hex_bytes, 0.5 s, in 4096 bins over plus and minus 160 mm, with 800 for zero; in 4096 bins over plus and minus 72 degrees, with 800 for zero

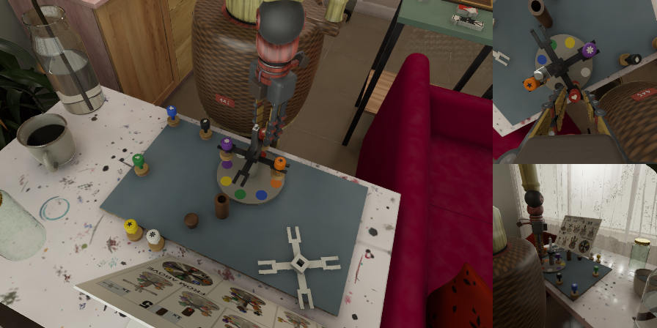R 73 562 519, 0 100 0, -64 0 77, 38. Camera 680, 4 80 59, 100 -5 0

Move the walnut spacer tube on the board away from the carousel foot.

8087DF7097FC7FE800AA8
